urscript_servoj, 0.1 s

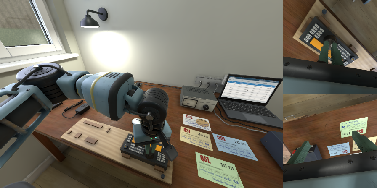R joints 143 68 -81 122 -71 107 -122, 412 -317 193, 0 0 -100, 0 100 0, 110. L joints 138 24 -97 115 -80 84 -61, 428 56 79, 0 0 -100, -48 88 0, 9. Torso joints 265. Base. Camera 241 28 437, 80 26 -53, 31 -95 0
servoj([2.4918, 1.1784, -1.4131, 2.1285, -1.2329, 1.8705, -2.1309]) # right
rq_move(0) # right
servoj([2.4083, 0.4256, -1.6892, 2.0109, -1.4048, 1.4609, -1.0731]) # left
rq_move(234) # left
set_torso([0.265])
set_base([0.000, 0.000, 0.0000])

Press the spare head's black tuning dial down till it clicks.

servoj([2.4062, 0.4246, -1.6926, 2.0141, -1.4129, 1.4584, -1.0688]) # left
rq_move(233) # left
